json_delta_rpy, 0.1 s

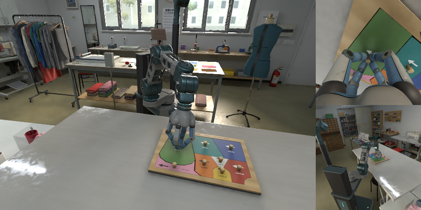R 555 -282 39, 11 -17 -98, 86 51 1, 16, tips 0 -19 157, 18 0 157, 0 17 157, -17 0 159. Base. Camera 983 -678 516, -75 49 -45, 55 84 1

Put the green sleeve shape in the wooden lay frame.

{"arm": {"position": {"x": -0.7, "y": 0.5, "z": 6.5}, "grip": 0.38, "thumb": {"thumb_x": 0.0, "thumb_y": -10.1, "thumb_z": 0.4}, "index": {"index_x": 10.4, "index_y": 0.0, "index_z": -0.1}, "middle": {"middle_x": 0.0, "middle_y": 10.6, "middle_z": 0.0}, "ring": {"ring_x": -10.2, "ring_y": 0.0, "ring_z": -0.7}}}
